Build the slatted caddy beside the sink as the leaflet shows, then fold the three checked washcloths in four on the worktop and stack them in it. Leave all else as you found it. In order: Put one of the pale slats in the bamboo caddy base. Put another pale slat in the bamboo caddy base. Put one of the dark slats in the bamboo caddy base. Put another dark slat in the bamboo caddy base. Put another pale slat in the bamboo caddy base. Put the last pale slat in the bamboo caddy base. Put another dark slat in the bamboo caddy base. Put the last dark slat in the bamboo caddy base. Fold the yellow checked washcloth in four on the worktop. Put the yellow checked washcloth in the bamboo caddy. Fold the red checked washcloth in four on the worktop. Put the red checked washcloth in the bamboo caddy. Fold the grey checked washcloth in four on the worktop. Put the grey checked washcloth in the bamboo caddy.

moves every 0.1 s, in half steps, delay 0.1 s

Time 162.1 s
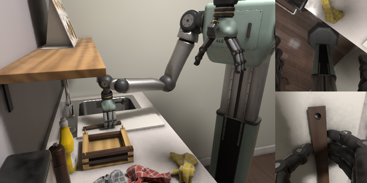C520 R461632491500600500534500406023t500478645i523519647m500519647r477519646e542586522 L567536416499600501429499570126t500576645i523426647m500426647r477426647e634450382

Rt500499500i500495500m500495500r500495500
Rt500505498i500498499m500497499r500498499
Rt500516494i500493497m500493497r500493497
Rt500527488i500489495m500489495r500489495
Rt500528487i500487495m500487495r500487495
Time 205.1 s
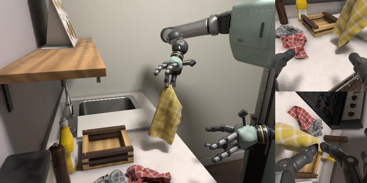C520 R531566447465557426460419457000t500487645i523578645m500504647r477578645e549523577 L566601406408526529530500595088t500557646i523397629m500451647r477397629e704575406

R491500493500514500500 L492486521501498506500t500492499m500511500
R491498493500514500500 L494486524502498504500t500492500m500512500
R491500493500516500500 L492488523502496504500t500491500m500505500
R489500493500516500500 L492488523502496504500t500491500m500505500
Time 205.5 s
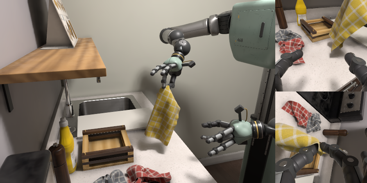C520 R529566446458557429456419461000t500487645i523578645m500504647r477578645e547524574 L564599410407523527528500596069t500550645i523397629m500463647r477397629e703576410

R491500493500514500500e488494473 L492486523501496506500t500491500m500504500
R491498493500514500500 L492486523501496506500t500491500
R489500493500514500500 L492488523502496504500t500496500
R489500493500514500500 L492488523502496504500t500495500
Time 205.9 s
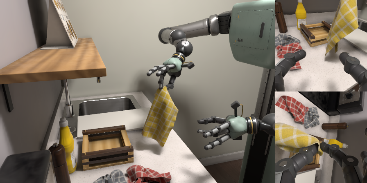C520 R526566445451557434452419466000t500487645i523578645m500504647r477578645e545523569 L562597415405519525525500597055t500540645i523397629m500466647r477397629e703577416

R491500493500516500500 L492488521502496504500t500499500m500501500
R491498491500514500500 L492488523502498504500t500495499i500502502m500508498r500502502
R489498491500514500500 L492486523502496504500t500499500i500501500m500500499r500501500
R489498493500514500500 L492486521499496506500t500498500m500501500
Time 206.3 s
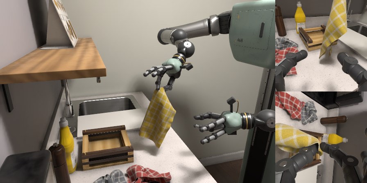C520 R523566443444557440448419471000t500487645i523578645m500504647r477578645e543524562 L559594420404516523523500597048t500537645i523398629m500471646r477398629e702579421

R491498493500514500500 L494488524499496506500t500498500i500499499m500496501r500499499
R491500493502516500500 L492488523502496504500i500498498r500498498
R491500493502516500500 L492486523502496504500t500499500
R491498491500514500500e493498461 L492486521502498504500i500496496r500496496
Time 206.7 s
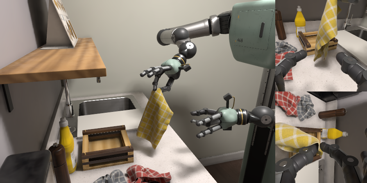C520 R520567441438558447445420477000t500487645i523578645m500504647r477578645e541525555 L557592424403513520520500598050t500535645i523401632m500468647r477401632e701579427

R491498493500512500500 L494488522502498504500i500496496r500496496
R492498495500510502500 L494490518502496504500
R496498498500508502500 L497494514
R498500500500506500500 L499496510500500502500
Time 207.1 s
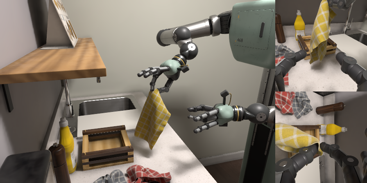C520 R517567440433557452444419482000t500487645i523578645m500504647r477578645e541525547 L555590429402510518518499598050t500535645i523401632m500467647r477401632e699580433

hold
hold
L502498500
hold
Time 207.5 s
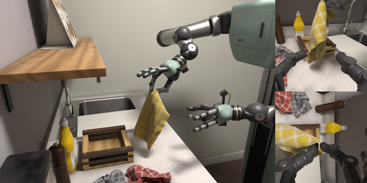C520 R517567440433557453444419483000t500487645i523578645m500504647r477578645e541525546 L555590429402509518518500598050t500535645i523401632m500467647r477401632e699580433

R504496500
hold
hold
hold
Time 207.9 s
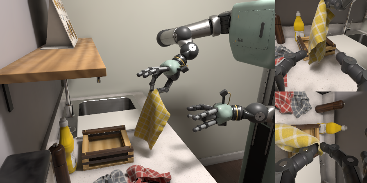C520 R517567440433557453444419483000t500487645i523578645m500504647r477578645e541525545 L555590429402509518518500598050t500535645i523401632m500467647r477401632e699580433

hold
hold
hold
hold
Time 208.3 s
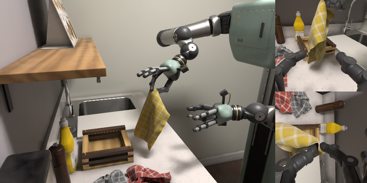C520 R517567440433557453444419482000t500487645i523578645m500504647r477578645e540525545 L555590429402509518518500598050t500535645i523401632m500467647r477401632e699580433

hold
hold
hold
hold
hold
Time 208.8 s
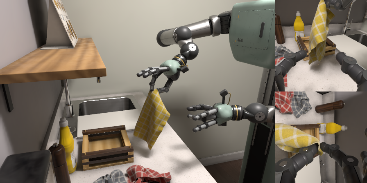C520 R517567440433557453444419482000t500487645i523578645m500504647r477578645e540525545 L555590429402509518518500598050t500535645i523401632m500467647r477401632e699580433

hold
hold
hold
hold
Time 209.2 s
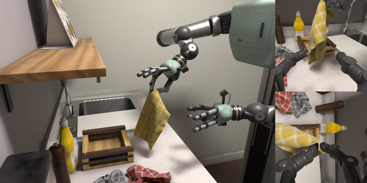C520 R517567440433557453444419482000t500487645i523578645m500504647r477578645e540525545 L555590429402509518518500598050t500535645i523401632m500467647r477401632e699580433

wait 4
R506498501500498500500 L504498498498500500500
R510498503500494500500 L508498495494502497500
R518498504500490500500 L515498491490504495500
R524498506500486500500 L519500488486506495500
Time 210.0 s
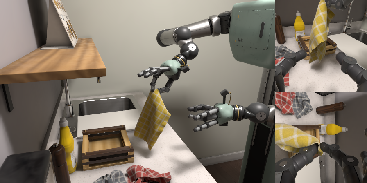C520 R518567440434557451444419481000t500487645i523578645m500504647r477578645e541525547 L556589428402511518519502598050t500535645i523401632m500467647r477401632e700580432

R530498507500480500500 L522500482482506494500
R532498507500478502500e506490547 L524498478481506492500
R534496505498478502500 L524500478481508490500
R534498507500478500500 L524500478481508490500
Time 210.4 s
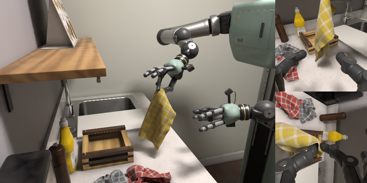C520 R525567441443557441449419472000t500487645i523578645m500504647r477578645e542524557 L561590423405520522525515596050t500535645i523401632m500467647r477401632e704577422

R534498507500478500500 L524498478481508492500
R534498505500478500500 L524498476479508492500
R534500505500478500500 L524500478481510492500
R532500507500476500500 L522502480481510490500
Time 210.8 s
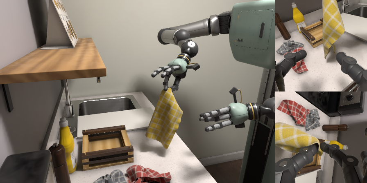C520 R531567441451557434453419465000t500487645i523578645m500504647r477578645e543524563 L565590419407528524531526591050t500535645i523401632m500467647r477401632e706575415

R534502507500476500500 L516502481481510492500
R534504507500478500500 L511502485481512492500
R536508507500478500500 L505504484483512492500
R534508505498478500500e512500527 L503506488483514492500
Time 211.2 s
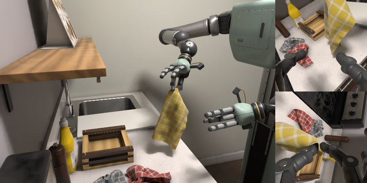C520 R539568443465557426461419456000t500487645i523578645m500504647r477578645e546525571 L568591415412539527542537583050t500535645i523401632m500467647r477401632e706571401

R534510505500478500500e510500523 L501506488483514492500
R534508505500478500500e510504519 L501506488483514490500
R534512505500478500500e508504519 L501506488485514491500
R530514507500480500500e509506515 L501506488485514493500
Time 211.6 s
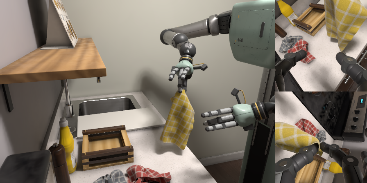C520 R546570443476557422467419451000t500487645i523578645m500504647r477578645e548525575 L568592412417547531552543574050t500535645i523401632m500467647r477401632e703570392

R519520508502484500500 L501506490483514492500
R507526509502490498500 L501506490483514492500
R497534510504496498500 L501506490483514492500
R489540511504500498500 L501508490483514492500
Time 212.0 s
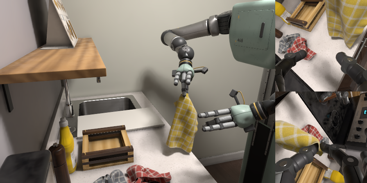C520 R549575445484558420472420447000t500487645i523578645m500504647r477578645e550527577 L568594410423555533561548563050t500535645i523401632m500467647r477401632e697567381

R481542512504504498500 L501506492485514493500
R477540514504506498500 L499504494488512495500
R473538516504506500500 L498506498490510495500
R470536517504506500500 L498506500490510497500
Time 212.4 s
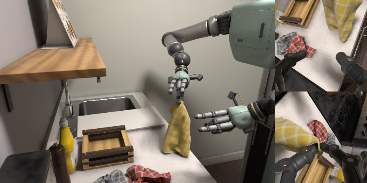C520 R544584447483561423469422445000t500487645i523578645m500504647r477578645e551530578 L567596408429562534569551551050t500535645i523401632m500467647r477401632e691564372

R468534517504506500500 L498504500490510497500
R467532515504508498500e500500500 L498506500490508497500
R464532517504508498500 L496506500490508497500
R464532517504508500500 L498506500492508497500
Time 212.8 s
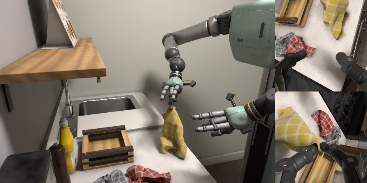C520 R537592450479564426466424444000t500487645i523578645m500504647r477578645e552532579 L566597407433566534573553543050t500535645i523401632m500467647r477401632e687562368

R466532517504508500500 L498506500492508497500
R466530517504508498500 L498506502492508497500
R464530517502506498500 L498506502490510497500
R464528517502506500500 L498506502490510499500
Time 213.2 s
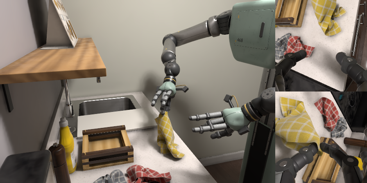C520 R529599454476566429462426444000t500487645i523578645m500504647r477578645e553534579 L565599407437570534577553535050t500535645i523401632m500467647r477401632e682561365

R462526519504506500500 L498504502492508499500
R462524521504506500500 L498504500492508497500
R460522521502506500500 L498506500490508497500
R458522520502506498500 L496506500490508497500
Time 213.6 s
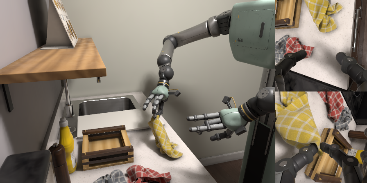C520 R519606458473568432459428444000t500487645i523578645m500504647r477578645e554535579 L564601407440573533580554525050t500535645i523401632m500467647r477401632e677560362

R458520520502504498500e495496493 L496506502492508497500
R458520520502504500500 L498506502492508497500
R458520520502504500500 L498506502492508497500
R462522521502504498500 L498506500492510497500
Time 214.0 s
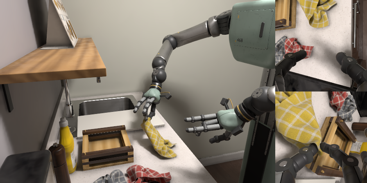C520 R510610461471569433457429444000t500487645i523578645m500504647r477578645e553535578 L563602407443576532582554518050t500535645i523401632m500467647r477401632e674560361

R466518519502504498500 L498504500492508499500
R473514516502504500500 L500504502492506499500
R479510510502504500500 L500502502494504499500
R487506507
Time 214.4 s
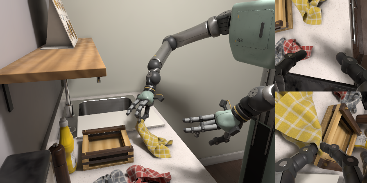C520 R503615465470570435455430445000t500487645i523578645m500504647r477578645e553536577 L562604407446578531584554510050t500535645i523401632m500467647r477401632e670560360

L500498500500502500500
R500498504 L502498500
hold
hold
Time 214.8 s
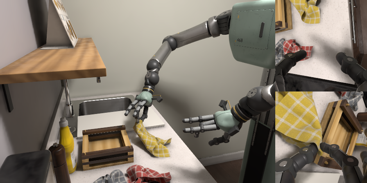C520 R502615466470571436455430445000t500487645i523578645m500504647r477578645e553536576 L562604407447579531584554509050t500535645i523401632m500467647r477401632e669560360

R502498500
hold
R500500500
R498504502
R494508501
R490512501
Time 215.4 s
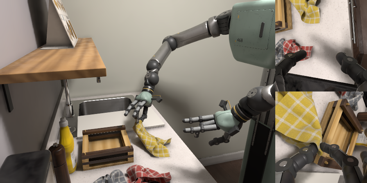C520 R501616466470570436455430445000t500487645i523578645m500504647r477578645e553536576 L562604407447579531584554509050t500535645i523401632m500467647r477401632e669560360

R488514503
R486516503
R484518503
R486518503
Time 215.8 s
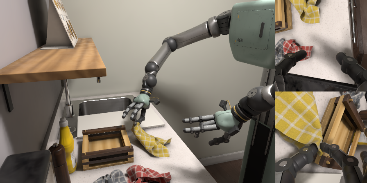C520 R498619466470570436455430445000t500487645i523578645m500504647r477578645e552538574 L562604407447579531584554509050t500535645i523401632m500467647r477401632e669560360

R488516501 L502498502
R490514501
R492510501
R496504502
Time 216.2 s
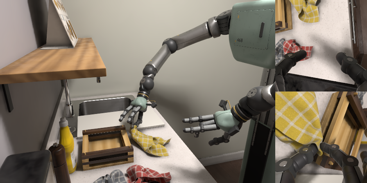C520 R495623466470571436454430445000t500487645i523578645m500504647r477578645e552539571 L562604407447579531584554509050t500535645i523401632m500467647r477401632e669560360

hold
R502500502
hold
hold
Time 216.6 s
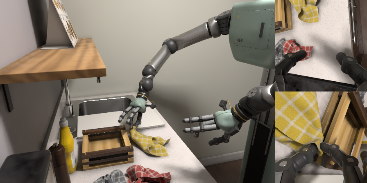C520 R494624466470570436455430445000t500487645i523578645m500504647r477578645e552540571 L562604407447579531584554509050t500535645i523401632m500467647r477401632e669560360

hold
Rm500460469 L500500502498500498500t500498500i500497497m500502500r500497497
Rt500519489i500506497m500472480r500506497 L495502506498502496500t500495500m500505500
Rt500500497i500516491m500499495r500514492 L491504509499502494500m500505500
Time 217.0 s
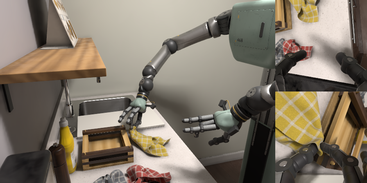C520 R494624466470570436455430445000t500487645i523578645m500504647r477578645e552540571 L562604407447579531585553509048t500534645i523401633m500468647r477401632e668560360

Rt500487499i500517490m500520499r500519489 L487506511497504492500t500495500m500505500
Rt500484500i500513491m500523500r500515490 L483508515495506490500m500505499e436502496
R502496502t500485501i500511491m500522502r500511492e494492495 L481510514495506488500t500489497i500498498m500516495r500498498e426498495
Rt500492501i500508494m500510501r500507494 L481510514495506486500t500498500i500496496m500501500r500496496e426496499
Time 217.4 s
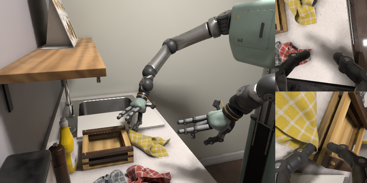C520 R494624466470571436454430445026t500477644i523595635m500521646r477597634e552540571 L558606410454583531588547504037t500529645i523402633m500475646r477402633e658561359

R506494505t500497500i500505497m500502500 L481510514493506485500i500498498r500498498e425496503
R509490511i500502498 L480508516493506487500i500495495r500495495e427494506
R511486517 L480508516495506488500e429492508
R512482521i500502498 L480508518495506486500e431488508
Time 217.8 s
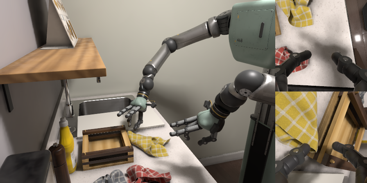C520 R495623467470571436454430445037t500472645i523601631m500526646r477602629e552538572 L554609413464589529593538499034t500527645i523403634m500475646r477403634e644560359

R516478524i500502498 L480510516495506486500m500499500e431480506
R518476526 L481510514495506488500e431474504
R518478526i500503497 L481510514493506487500e432468502
R516478525i500503498 L480510516495506488500e431466506
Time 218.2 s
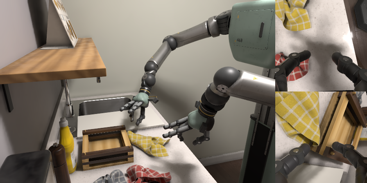C520 R498618472470570436454430445036t500472645i523599633m500526646r477602629e553536578 L549611417475593528596528493035t500527645i523402633m500474647r477402633e630556360

R516478524502500498500 L479508514495506488500e435466508
R518482520505500494500i500504497 L481508514495506486500e434466514
R521486516505498488500 L481508514495506486500e436466518
R521490510508498483500 L481512514495506488500e438468523
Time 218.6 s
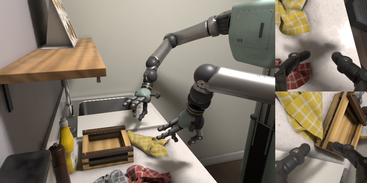C520 R502614477473573438452434443036t500472645i523602629m500526646r477602629e555531584 L544614420488596525598516487035t500527645i523402633m500474647r477402633e612547363

R521494508512500479500 L481512514495506490500e442472525
R522496504512500475500 L481510512495504490500e449478528
R522496502514498473500 L483510511497504492500e457484528
R524496502514498473500 L487514513498502496500e468488521
